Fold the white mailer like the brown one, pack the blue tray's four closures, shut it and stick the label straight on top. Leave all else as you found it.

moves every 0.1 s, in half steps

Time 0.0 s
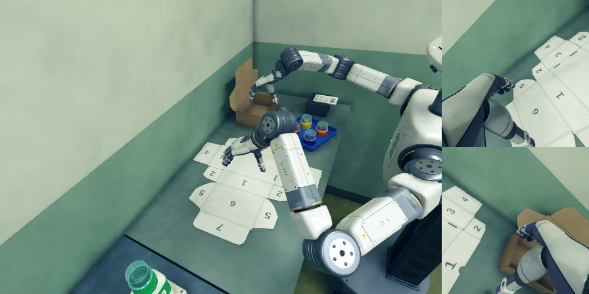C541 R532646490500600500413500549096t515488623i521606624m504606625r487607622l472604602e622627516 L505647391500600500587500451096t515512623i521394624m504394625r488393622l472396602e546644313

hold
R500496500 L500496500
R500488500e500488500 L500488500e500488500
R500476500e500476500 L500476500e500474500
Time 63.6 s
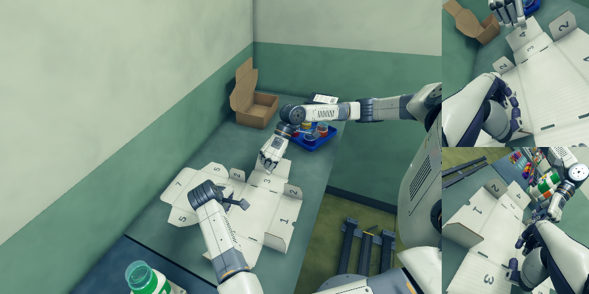C541 R531673404479598503447491416009t518529606i518565608m506543574r490540566l479539559e626641446 L488681372500600501468501405000t517463607i519448608m506456574r490460566l479461559e504635273

R595510437516492505500 L566542516494500501500t500497499
R590512437515492507500 L562546518t500496499
R579512446513492506500 L553540517t500495500
R559514459511494505500 L542532512t500498499i500503499
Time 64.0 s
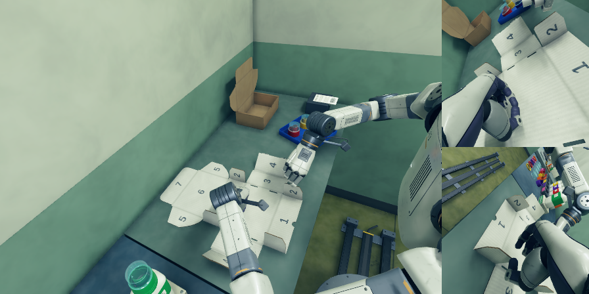C541 R548675393474596513452498412009t518529606i518565608m506543574r490540566l479539560e640639447 L500689376500600500469500405000t517459607i519448608m506456574r490460566l479461559e507640274

R535520475 L528522508m500500498r500500498l500500498
R516522489 L518516505t501499498i501504498m500500497r500500497
R504514498502500501500 L510508504m500500497r500500497l500500497
L503502502m500500497r500500497
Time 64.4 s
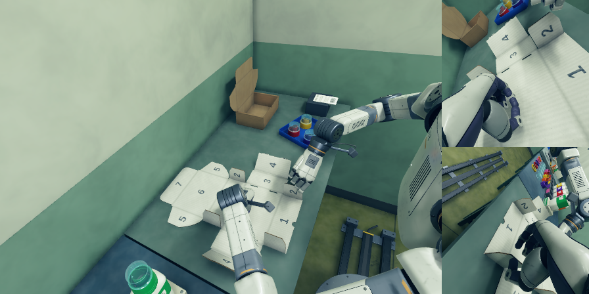C541 R551679391473595515452500412009t518529606i518565608m506543574r490540566l479539560e644640446 L504692377500600500469500405000t518461606i520449608m506456571r490460563l478460557e509643275

Lm500500497l501499498
Lr500499498
R499502502t500505501i501495500 L498502499
R498512503498498499500 L498516499
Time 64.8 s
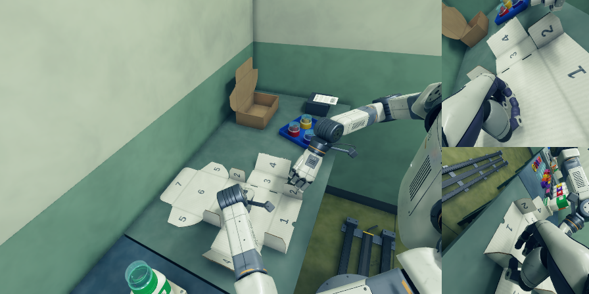C541 R551679391472595515453500412006t518531607i518562608m506543574r490540566l479539560e644640446 L504693377500600500468500405000t518461606i520449608m506456568r490459561l479459555e509643275

R498522503t500504500i501495500 L498532499500498500500t500498499i500502499
R496530502500496500500t500502500i500495500 L498544499i500501499
R496532502i500495500 L497546498500498500500
R499524502t500502500i500495500 L497536498500498500500
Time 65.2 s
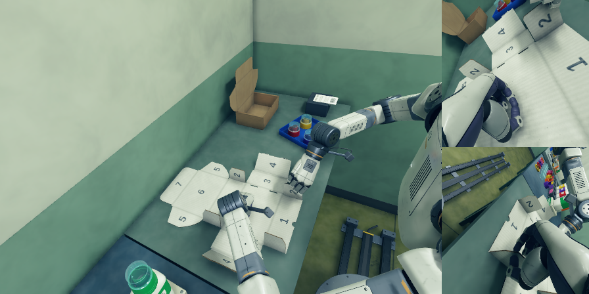C541 R551685391472595514455500411000t518535607i519556608m506543574r490540566l479539560e644641445 L503699377500600501470501405000t518461605i520450606m506456568r490459561l479459555e511645275

R500514500t500503500i501495500 L499532494t500496499i500502500e503504499
R496508502t500503500i501495500 L498532496t501491497i501507498l500500499
Rt500503499 Lt502487494i502510495m500500498r499499498l500500498
Rt500500499i500498499 Lm500500497r499500497
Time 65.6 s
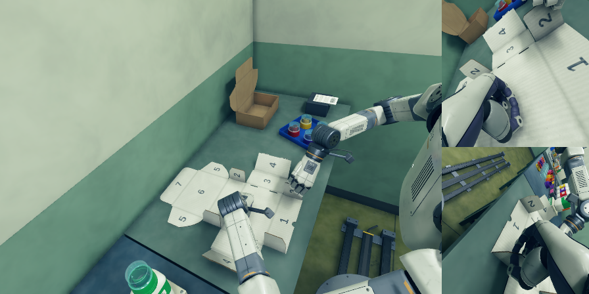C541 R551686391472595514454500411000t518537607i519552609m506543574r490540566l479539560e645642444 L504699377500600501470501405000t518461604i520450605m506456567r490458560l479459554e510645275

Rt501505496i501494495m500501498r500501498l500500498 Lr500499497l500500498
Rt501510494i502490493m500500497r500500497 Lm500500497r500499497l500499498
R496502502t501511493i502489492m500500497r500500497l501500497 Li502510496
Rt501512494m500500497r500500497 Lm500499498l500499499
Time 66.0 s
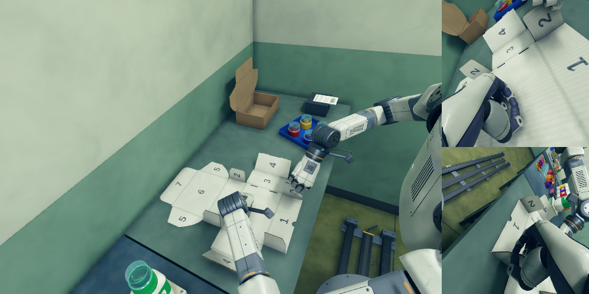C541 R551686391472595514454500411000t518537606i519551608m506543571r490540563l479539557e645642444 L504699377500600502470502405000t518461604i520450605m506456564r490458557l478458552e510645275

Ri502488493m500500497r500500497l501501498 Lr500499499
R493498507499500494500m500500497r500500497l501501498 Ll500500499
R488492511496500491500i502488492m500500497r500500497l500500498
R479488515495500490500t501512493m500500497l500500498
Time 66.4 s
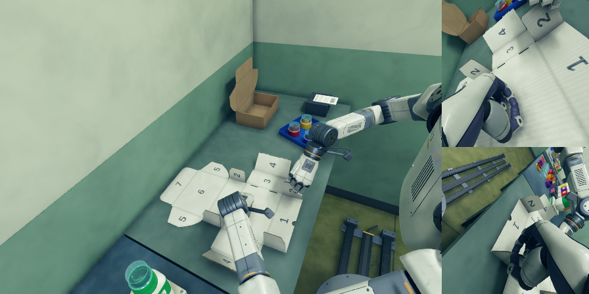C541 R550685392476596512455500411000t518538606i520551608m506544567r490540559l479540554e643641445 L504699377500600502470502405000t518461604i520450605m506455563r490457556l478458551e511645275

R470484517493500486500m500500497r500501497l500500498
R462484523491500480500
R452484526489502476500m500501498l500501498
R447488528489502476500
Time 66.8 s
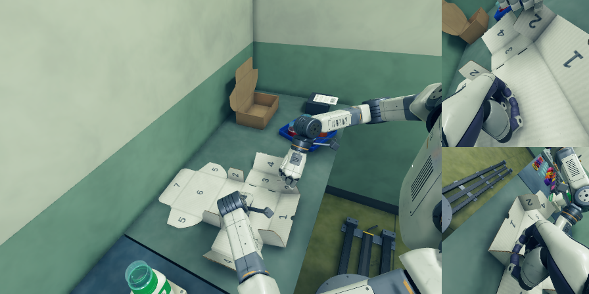C541 R544681395490599505454500411000t518538606i519551608m506544564r491541557l479541552e633641445 L503699377500600502470502405000t518461604i520450605m506455563r490457556l478458551e510645275

R444494528487500475500r499501499
R443504530487500475500
R443512530487500475500 L501532491
R448522529489500476500m500501499r500502499l500501499
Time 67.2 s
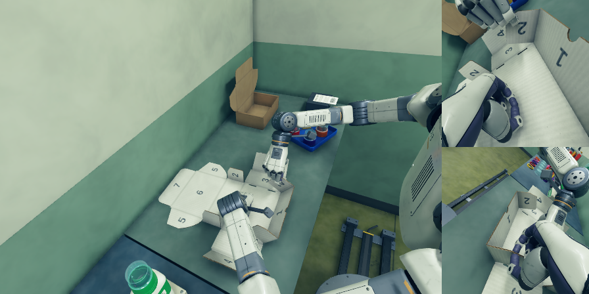C541 R534680400507600496455499411000t518537606i520551608m506545563r490542556l478541551e619642444 L503699377500600502470502404000t518460605i520450605m506455563r490457556l478458551e510645275

R453528525489500476500
R463532521491500477500
R470534517493500481500
R481530511494500487500
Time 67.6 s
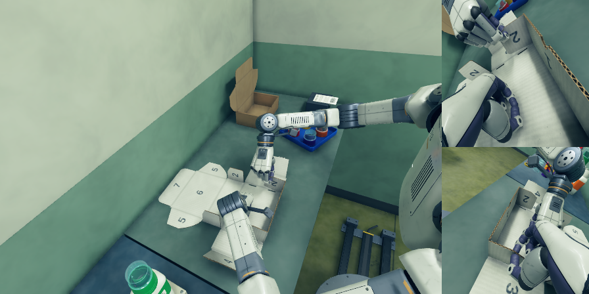C541 R527684403520597489455499411000t518537606i520551607m506545562r490543556l478542550e606642440 L503699377500600502470502404000t518460604i520450605m506455563r490457556l478458551e510645275

R487526509496500491500
R494522506
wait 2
R500512500t501509495i502492495
R500510500t500503499i500497499
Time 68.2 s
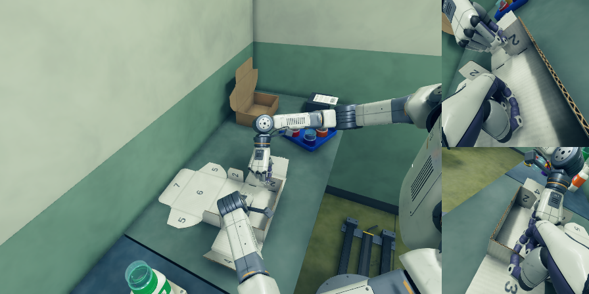C541 R526685404522597488455499411000t518537606i519551607m506545562r490543556l478542550e603642439 L503699377500600502470502404000t518460604i520450605m506455563r490457556l478458551e510645275

Rt500499500i500501500
Rt500497500i500503500
Rt501494502i500505500
R499502502t499483501i498521500m500499505r500498504l500498504
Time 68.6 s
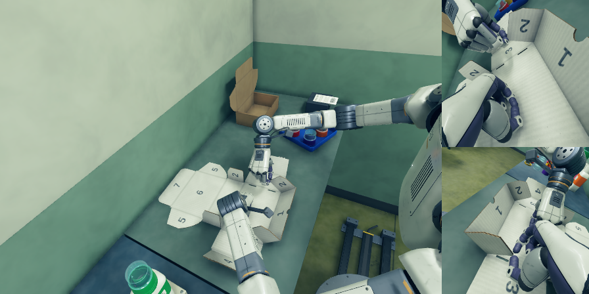C541 R527686404523597488455500411003t518532607i519555607m506545563r490543556l478542551e604642438 L503699377500600502470502404000t518461604i520450605m506455563r490457556l478458551e510645275

R499490502t498482503i497525500m500499506l500499503
R496476502t497487501m500500506r500498507l501498505
R482460510502500504500t498494500m500500506r500499504l501499502
R463454521506502509500m500499505r500500504l500500502
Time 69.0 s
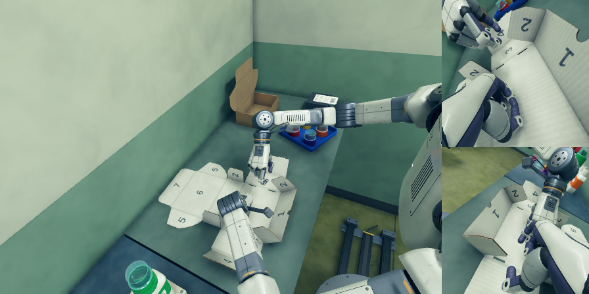C541 R525680405521597489455500411030t515516608i516578607m506544571r490541562l479540555e603640439 L503699377500600502470502404000t518460604i520450605m506455563r490457556l478458551e510645275

R436466537507500514500t500499499m500499504r500500502l500500502
R416484550508500517500r500500502
R406494558510500518500m500500501r500500502l500500502
R404498557510500518500l500500502
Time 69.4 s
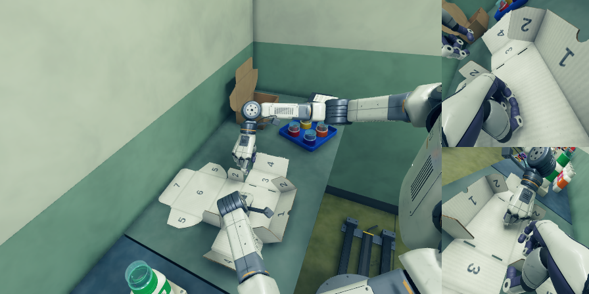C541 R508676416509600496454500411030t516515607i516579607m506544574r490541565l478540558e593635438 L503699377500600502470502404000t518460604i520450605m506455563r490457556l478458551e510645275

R405514556508500517500r500499501
R410534552507500514500
R432550540506500509500
R453556525l501499501
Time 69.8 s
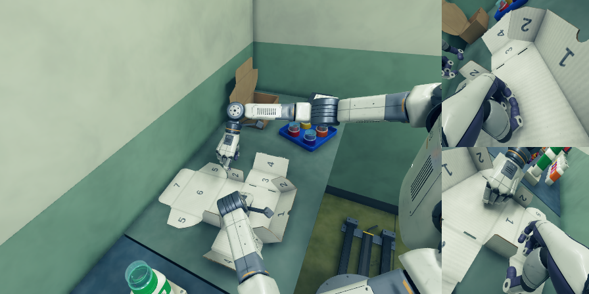C541 R492683425501600500455500411030t516515607i516579607m506544574r490540566l478540559e577628429 L503699377500600502470502405000t518460604i520450605m506455563r490457556l478458551e510645275

R471550515
R482536510
R488518507
hold
